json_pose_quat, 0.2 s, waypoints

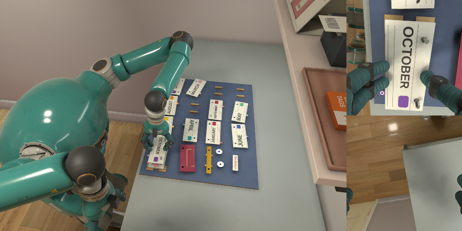R 371 -346 1073, 0 0 -100, 0 100 0, 126, tips 0 -75 146, 12 74 147, -12 74 147. L 363 57 882, -1 0 -100, 99 13 -1, 38, tips 0 29 146, 12 -26 147, -12 -27 147. Base. Camera 615 -610 1754, -19 68 -70, 96 27 0
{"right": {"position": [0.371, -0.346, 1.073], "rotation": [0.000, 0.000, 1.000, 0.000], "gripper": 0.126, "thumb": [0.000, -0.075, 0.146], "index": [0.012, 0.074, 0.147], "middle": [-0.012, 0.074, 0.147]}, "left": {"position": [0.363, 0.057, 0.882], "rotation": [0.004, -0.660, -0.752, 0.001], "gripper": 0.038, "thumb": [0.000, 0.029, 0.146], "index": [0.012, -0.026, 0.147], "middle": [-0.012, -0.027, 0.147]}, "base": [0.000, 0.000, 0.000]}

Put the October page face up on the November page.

{"left": {"position": [0.363, 0.056, 0.865], "rotation": [0.003, -0.660, -0.752, 0.001], "gripper": 0.024, "thumb": [0.000, 0.013, 0.142], "index": [0.012, -0.015, 0.144], "middle": [-0.012, -0.015, 0.144]}}
